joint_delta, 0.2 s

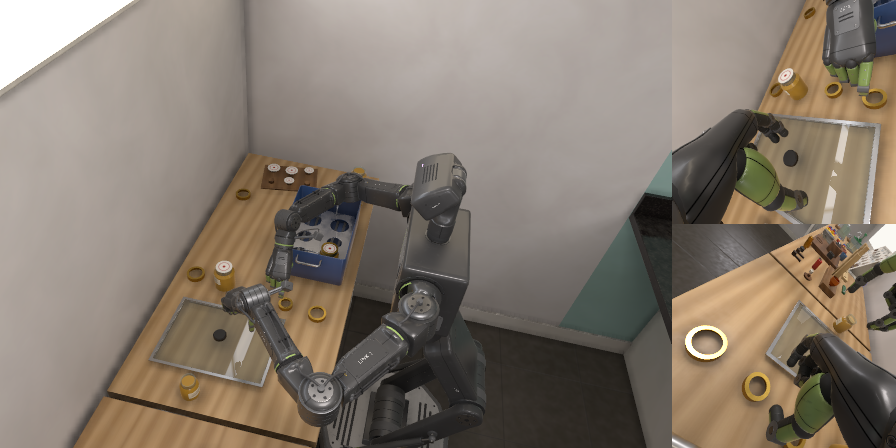R joints 67 30 -74 95 91 -64 -36, 439 -7 80, 1 0 -100, -8 100 0, 35, tips 15 12 111, 16 81 112, 6 43 74, -10 40 66, -21 39 59. L joints 85 59 -83 107 86 -57 3, 498 193 167, -1 0 -100, -70 71 1, 74, tips 15 -2 124, 24 -91 125, 6 -92 125, -10 -41 65, -22 -39 59. Torso joints 464. Base. Camera 166 1019 1348, 9 -73 -68, -97 -21 9

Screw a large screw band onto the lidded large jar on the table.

R505478486482572445350500t500500500i500500501m500500500r500500500l500500500 L501500501500501499500499t500500500i500499500m500500500r500500499l500500500 T499 B500500500
